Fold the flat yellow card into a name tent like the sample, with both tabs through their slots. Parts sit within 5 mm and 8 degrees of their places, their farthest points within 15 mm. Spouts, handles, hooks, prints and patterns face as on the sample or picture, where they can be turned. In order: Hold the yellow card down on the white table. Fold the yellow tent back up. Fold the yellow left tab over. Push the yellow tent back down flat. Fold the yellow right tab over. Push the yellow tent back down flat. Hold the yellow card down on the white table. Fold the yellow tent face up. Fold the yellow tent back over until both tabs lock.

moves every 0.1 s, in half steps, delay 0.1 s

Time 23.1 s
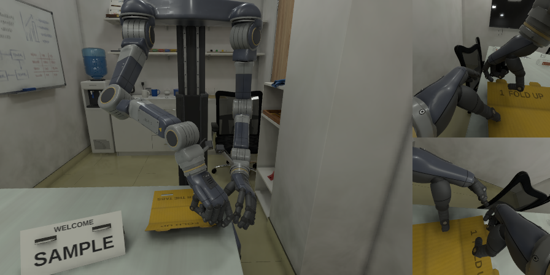C519 R500601369482598497585514449029t516518606i516579608m506544574r490541566l479539559e425534427 L512604377448564443453534581096t527513623i521394624m504394625r487393622l472396602e539552497

R500472536488464514500e478494497
R497478538487464515500i501496499
R496486541485466514500i500497500
R495492542487470513500 Lt465503493
R493498543493482508500i500500501
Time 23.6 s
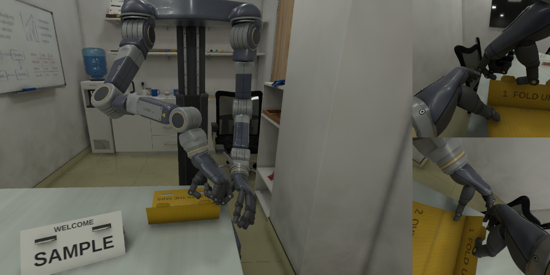C519 R499594377475594477595519475026t516518606i517574606m506544574r490541566l479539559e419533428 L512604377448563443452534581096t526513623i521394624m504394625r487393622l472396602e539552497

R493504543
R493510541i500501501
R494512538i500502501
R496496534501498502500i499502501
R497476525i499502501e486500505 Lt467504493
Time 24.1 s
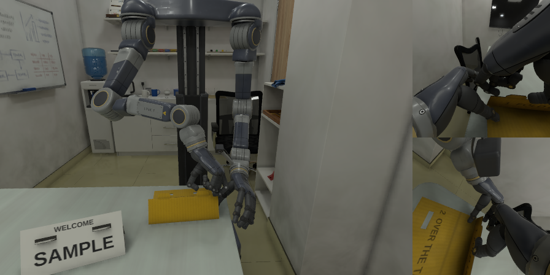C519 R497594389475593474596520480027t516518606i516576607m506544574r490541566l479539559e414538435 L512604377448563443452534581096t525513623i521394624m504394625r487393622l472396602e539552497

R492464496499500498500i500501501e485490494
R490462465498500494500e486484485 Lt468504494
R489468440499500488500i500500499e487482480
R488480426497500487500i500500499e488480479 Lt469504494
R485496418497500487500
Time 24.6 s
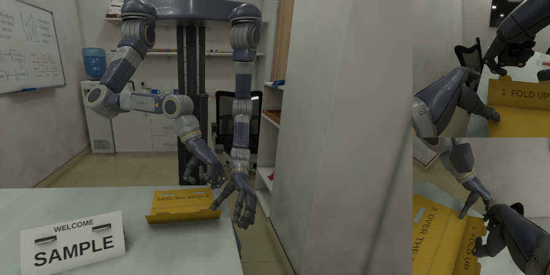C519 R495586381480594472597514480027t516518606i516576608m506544574r490541566l479539559e411535433 L512604377448563443452534581096t527513623i521394624m504394625r487393622l472396602e539552497

R483510419497500487500 Lt467504494
R486528433497500487500 Lt467504494
R489542450497500490500
R494548472497500492500 Lt466504494
R495544491497500492500
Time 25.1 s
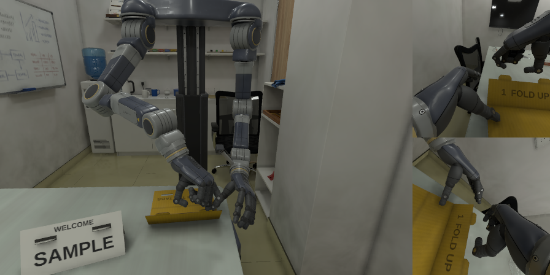C519 R492592363490595470598503479028t516518606i516577607m506544574r490541566l479539559e412532429 L512604377448564443452534581096t526513623i521394624m504394625r487393622l472396602e539552497

R497526500
hold
R500502500 Lt465503494
Lt465503493
R500500503 Lt464503493
R499496518 Lt465503493
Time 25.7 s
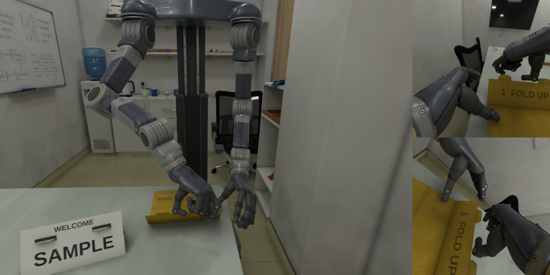C519 R492597362493595469598500479028t516518606i516577607m506544574r490541566l479539559e412534431 L512604377448563443452534581096t526513623i521394624m504394625r487393622l472396602e539552497

R497492535 Lt467503493
R494482548
R492476555e474516538
R493482559
R494492561
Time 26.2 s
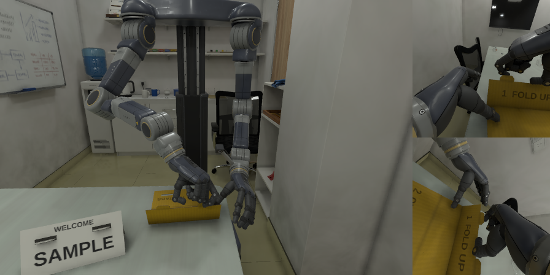C519 R490593374493595469598500479028t516518606i516577607m506544574r490541566l479539559e406539441 L512604377448563443452534581096t525513623i521394624m504394625r487393622l472396602e539552497

R494502561 Lt468503494
R493512559i500499500 Lt469504494
R494516548 Lt470504494
R495518536 Lt470504494
R496520531 Lt471505495
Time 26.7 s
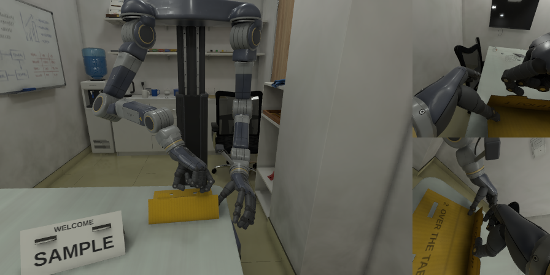C519 R488594389493595469598500479027t516518606i516577607m506544574r490541566l479539559e405545456 L512604377448563443452534581096t526513623i521394624m504394625r487393622l472396602e539552497

R498522527
R499522521 Lt471505495
R498524520 Lt471505495
R496526518i500500501 Lt471506495
R497522515i500500501
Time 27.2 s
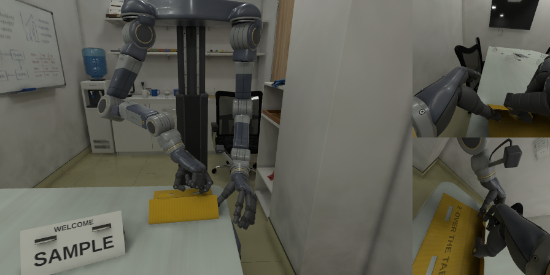C519 R487599395493595469598500479027t516518606i516576607m506544574r490541566l479539559e405546462 L512604377448564443453534581096t528512623i521394624m504394625r487393622l472396602e539552497

R496506521 Lt470505495
R494484525 Lt469505494
R491458507
R485440481i500500499 Lt468505494
R474438454
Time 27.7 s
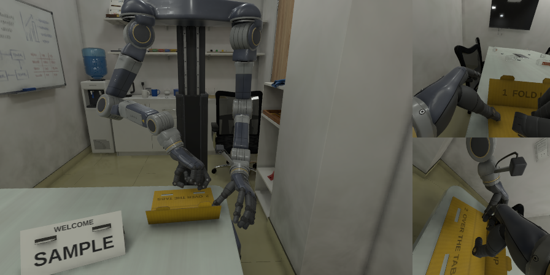C519 R485596399493595469598500479027t516518606i516576608m506544574r490541566l479539559e401545464 L512604377448563443453534581096t527512623i521394624m504394625r487393622l472396602e539552497

R464446434 Lt469506494
R456460420 Lt470506494
R451474411
R450488407 Lt470506494
R450502410
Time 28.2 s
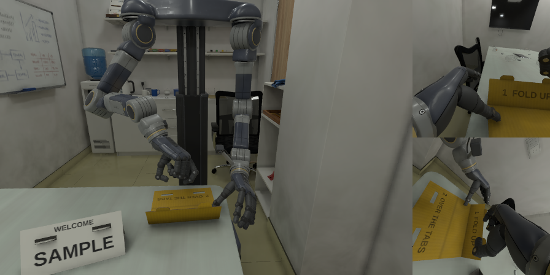C519 R474584379493595469598501480027t516518606i516576607m506544574r490541566l479539559e396537449 L512604377448564443453534581096t527513623i521394624m504394625r487393622l472396602e539552497

R456518420
R464534434
R477546457
R487546480 Lt470506494
R493528513500500500500
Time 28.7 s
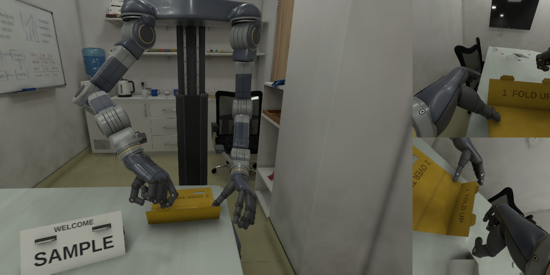C519 R465591362493595470598500480027t516518606i516576607m506544574r490541566l479539559e397533441 L512604377448564443453534581096t527513623i521394624m504394625r487393622l472396602e539552497

R493506541
R491492560e479516554
R491486570e479516564
R491496576e488518573
R491508573 Lt471506494
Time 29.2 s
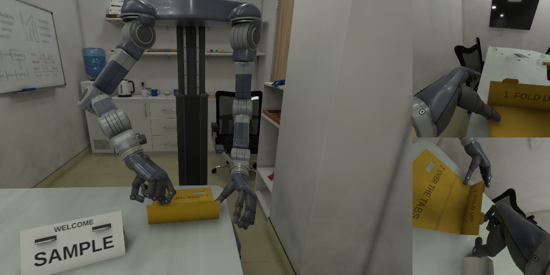C519 R462592375493595469598500480027t516518606i516576607m506544574r490541566l479539559e393539457 L512604377448564443453534581096t527513623i521394624m504394625r487393622l472396602e539552497

R494514558
R498518540
R498520530
R497522525i500500501
R497522522 Lt472507494
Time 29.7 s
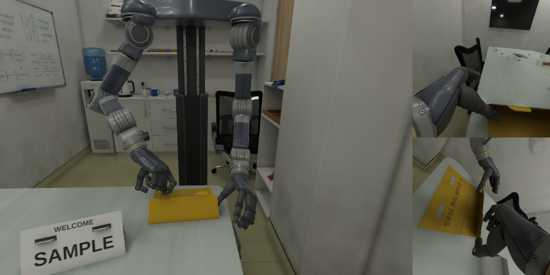C519 R460596388494595469598500479027t516518606i516576607m506544574r490541566l479539559e393541469 L512604377448563443453534581096t527513623i521394624m504394625r487393622l472396602e539552497

R498524520
R498524517 Lt473507495
R498522517
R497506522 Lt473507495
R499488528502502499500 Lt473508495
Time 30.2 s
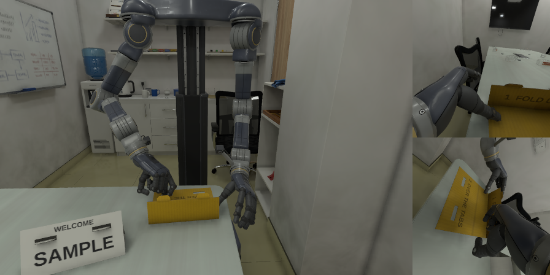C519 R460602393493595469598500480027t516518606i516576608m506544574r490541566l479539559e392541472 L513604377448564443453534581096t528513623i521394624m504394625r487393622l472396602e539552497

R516486533504512495500e489494519 Lt471507495
R537494537508522491500e494496512 Lt472508495
R548498539510526487500e503502513 Lt470507494
R552500541510528487500e512508519 Lt469507494
R555504541512530486500e519510521 Lt469507494
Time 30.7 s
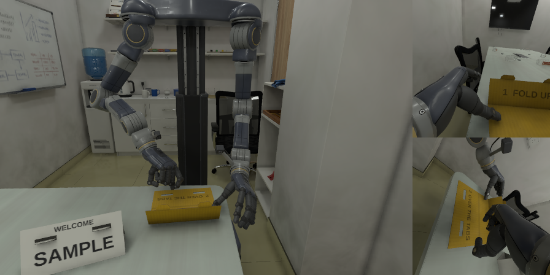C519 R467600404496597476593495464027t516518606i516576608m506544574r490541566l479539559e391540479 L512604377448564443453535581096t528513623i521394624m504394625r487393622l472396602e539552497

R555506541511530484500e522512521 Lt465506493
R556510540511530484500e525514519
R555516535512530486500e516510498
R549522528510528487500e504504472
R543526520509524488500e499502460
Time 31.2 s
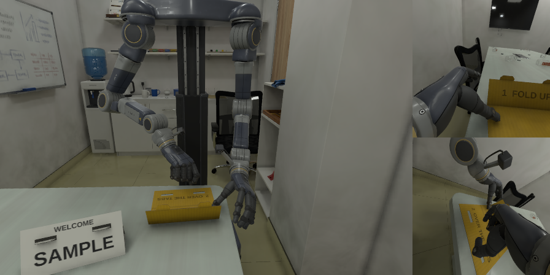C519 R483603416504599486578488438027t516518606i516576608m506544574r490541566l479539559e396543479 L512604377448563443453534581096t526513623i521394624m504394625r487393622l472396602e539552497

R531526511508520491500e505504468 Lt466506493
R520522502505514494500e509504483
R510514500502508496500e505502494
Re502502499 Lt467506493
Lt466506493
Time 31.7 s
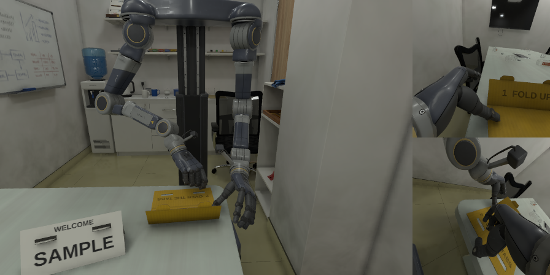C519 R489608418509599490568486428027t516518606i516576608m506544574r490541566l479539559e397544475 L512604377448563443452534581096t526513623i521394624m504394625r487393622l472396602e539552497

Lt465505493
Lt465505492
hold
hold
R500500497 Lt467505493
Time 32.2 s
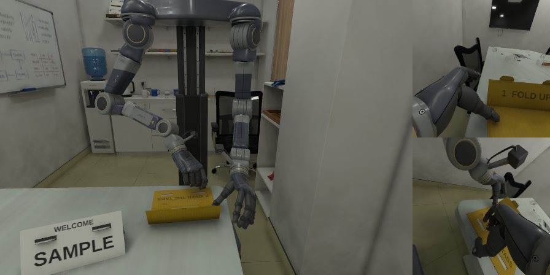C519 R489608418509599490568486428027t516518606i516576608m506544574r490541566l479539559e397544475 L512604377448563443452534581096t525513623i521394624m504394625r487393622l472396602e539552497

hold
R500502497 Lt468505493
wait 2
R502512493504500502500e506502485
R505522486506500505500e512504473
R506518482e511506479 Lt467505493
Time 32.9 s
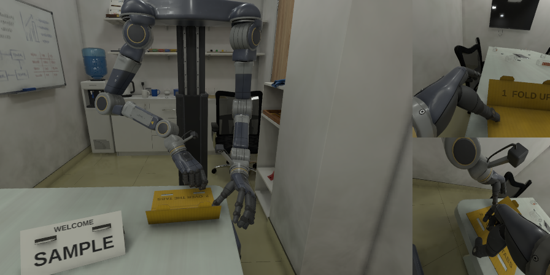C519 R489610417508599491568488428027t516518606i516576608m506544574r490541566l479539559e398544472 L512604377448563443452534581096t525513623i521394624m504394625r487393622l472396602e539552497

R504506482
R500498487
R500492490
R500494500t498501500
R499500508
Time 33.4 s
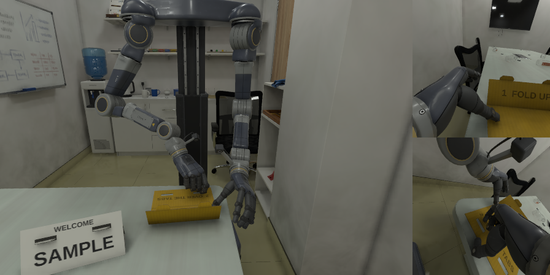C519 R490609415507600493568490428029t518516607i516576608m506544574r490541566l479539559e399545470 L512604377448563443452534581096t526513623i521394624m504394625r487393622l472396602e539552497

R498508507
R500512500
R501508492
R501504484t501500500
R502498486498500497500 Lt467505493
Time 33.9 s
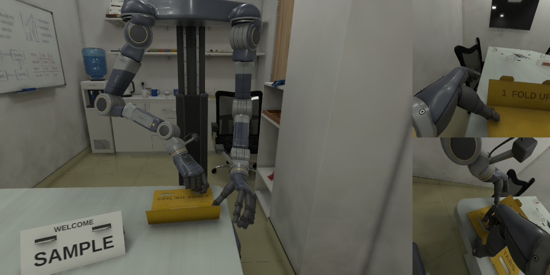C519 R490610416507599492568490428028t516517607i516576608m506544574r490541566l479539559e399544471 L512604377448563443452534581096t525513623i521394624m504394625r487393622l472396602e539552497

R501490492495500496500
R501482492495500496500
R501476492t498502499
R503470490
R502464486t497503498
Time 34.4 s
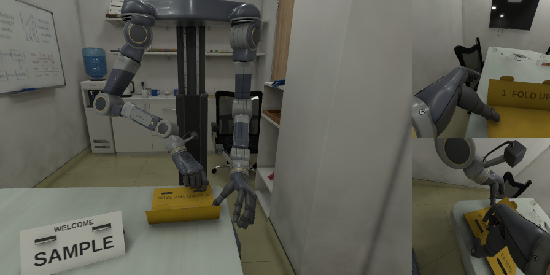C519 R489607414509599490568486428030t518516607i516576608m506544574r490541566l479539559e397544470 L512604377448563443452534581096t525513623i521394624m504394625r487393622l472396602e539552497

R504458479499500498500t496503498
R504454472498500497500
R505450464494500495500t496504498e502500496
R506452455491500492500t496503498
R505456445487500487500
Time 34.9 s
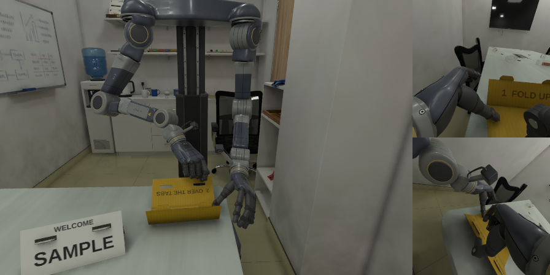C519 R490595410511599487568483428028t517517606i516576608m506544574r490541566l479539559e396543468 L512604377448563443452534581096t525512623i521394624m504394625r487393622l472396602e539552497

R506464439483500485500
R507474437483500485500
R507484437483500485500t500499500
R507496444486500488500
R506504452491500492500t501498500
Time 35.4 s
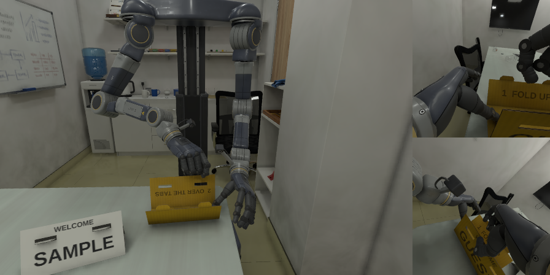C519 R493586392525593473564464432025t514520605i516576608m506544574r490541566l479539559e398543465 L512604377448563443452534581096t526513623i521394624m504394625r487393622l472396602e539552497

R504512466t501498500
R502516480
R503512490t501498500i500500499
R502506496499500498500t501498500
hold
